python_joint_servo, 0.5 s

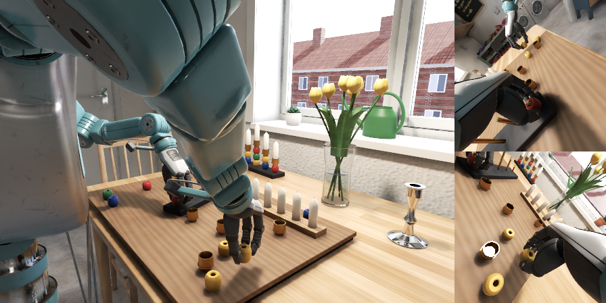R joints 17 87 -55 128 17 -30 59, 345 -336 68, 0 -1 -100, 94 33 0, 22, tips 16 29 124, 24 66 125, 6 67 125. L joints 40 22 -60 105 51 -65 -19, 382 -13 62, 0 0 -100, -17 98 0, 23, tips 15 -28 124, 24 -66 125, 6 -66 125. Torso joints 302. Base. Camera 19 -706 374, 60 77 -23, 79 -62 0
right.servo_j([0.289, 1.527, -0.962, 2.237, 0.303, -0.531, 1.038])
right.gripper.move(0.022)
right.move_thumb(0.016, 0.029, 0.124)
right.move_index(0.024, 0.066, 0.125)
right.move_middle(0.006, 0.067, 0.125)
left.servo_j([0.706, 0.391, -1.054, 1.825, 0.897, -1.137, -0.327])
left.gripper.move(0.023)
left.move_thumb(0.015, -0.028, 0.124)
left.move_index(0.024, -0.066, 0.125)
left.move_middle(0.006, -0.066, 0.125)
torso.move(0.302)
base.move(0.000, 0.000, 0.000)

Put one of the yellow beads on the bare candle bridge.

right.servo_j([0.723, 1.147, -1.224, 2.365, 0.281, -1.238, 1.321])
right.gripper.move(0.007)
right.move_thumb(0.016, 0.038, 0.122)
right.move_index(0.024, 0.062, 0.124)
right.move_middle(0.006, 0.061, 0.123)
left.servo_j([0.733, 0.396, -1.042, 1.867, 0.923, -1.182, -0.307])
left.gripper.move(0.034)
left.move_thumb(0.015, -0.021, 0.124)
left.move_index(0.024, -0.072, 0.125)
left.move_middle(0.006, -0.073, 0.125)
